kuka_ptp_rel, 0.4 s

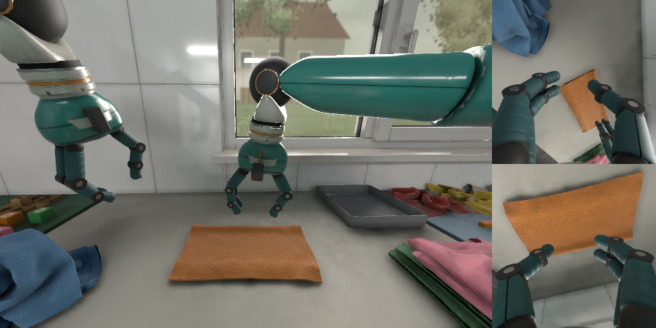R joints 80 32 -61 87 70 -88 -14, 512 -21 903, 15 9 -99, 13 99 11, 58, tips 0 -38 146, 12 37 147, -12 37 147. L joints 126 70 -123 119 86 -49 -132, 476 226 975, 33 -1 -94, 86 -40 31, 39, tips 0 29 146, 12 -28 147, -12 -28 147. Torso joints 478. Base. Head 0 15. Camera 202 0 1080, 97 0 -26, 0 -100 0

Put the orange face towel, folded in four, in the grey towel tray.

R: PTP_REL {A1 1.80, A2 -2.26, A3 -1.13, A4 -3.32, A5 0.17, A6 -1.24, A7 -2.99}
R: GRIP(59.5)
L: PTP_REL {A1 0.45, A2 -0.23, A3 0.45, A4 -1.53, A5 3.21, A6 -1.59, A7 -3.54}
L: GRIP(39.0)
